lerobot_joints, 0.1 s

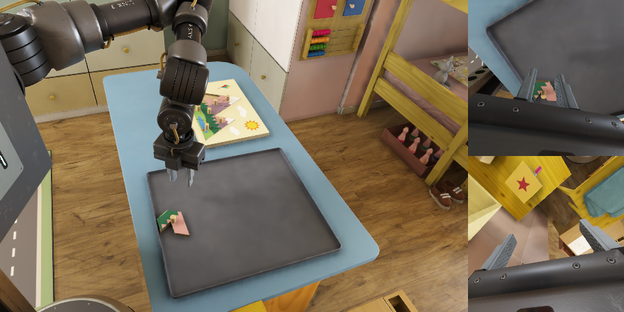R joints -13 135 20 113 -71 40 134, 416 -457 382, 0 0 -100, 0 100 0, 110. L joints 97 51 -117 140 -73 -14 73, 348 316 83, 0 0 -100, 97 -22 0, 32. Torso joints 741. Base. Camera 493 -246 731, -2 72 -70, 99 9 6
{"right_j1.pos": -13.2, "right_j2.pos": 135.3, "right_j3.pos": 20.2, "right_j4.pos": 112.7, "right_j5.pos": -70.8, "right_j6.pos": 40.0, "right_j7.pos": 133.6, "right_grip.pos": 100, "left_j1.pos": 96.9, "left_j2.pos": 51.1, "left_j3.pos": -116.8, "left_j4.pos": 140.4, "left_j5.pos": -72.6, "left_j6.pos": -14.0, "left_j7.pos": 73.2, "left_grip.pos": 29, "t1.pos": 740.6, "forward.pos": 0.0, "left.pos": 0.0, "turn_left.pos": 0.0}

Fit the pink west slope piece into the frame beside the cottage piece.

{"right_j1.pos": -13.2, "right_j2.pos": 135.3, "right_j3.pos": 20.3, "right_j4.pos": 112.7, "right_j5.pos": -70.8, "right_j6.pos": 40.1, "right_j7.pos": 133.6, "right_grip.pos": 100, "left_j1.pos": 93.8, "left_j2.pos": 40.1, "left_j3.pos": -115.6, "left_j4.pos": 141.2, "left_j5.pos": -72.6, "left_j6.pos": -16.4, "left_j7.pos": 85.1, "left_grip.pos": 29, "t1.pos": 740.4, "forward.pos": -0.1, "left.pos": 0.0, "turn_left.pos": 0.0}
